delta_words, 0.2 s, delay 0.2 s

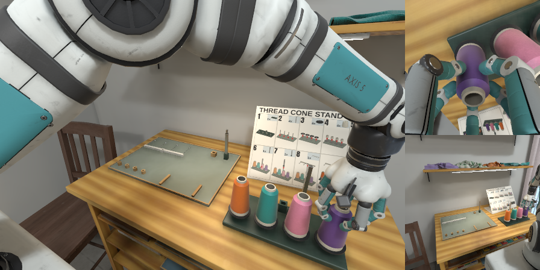R 307 357 313, 1 100 7, 21 -7 98, 40, tips 0 -28 147, 26 -8 147, 16 22 148, -17 23 146, -26 -8 147. Base. Camera 490, -1 42 91, 100 3 0

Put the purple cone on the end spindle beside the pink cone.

R away 1 open 2t500499500i501500500m500501500r500501500l499500500 B500500500
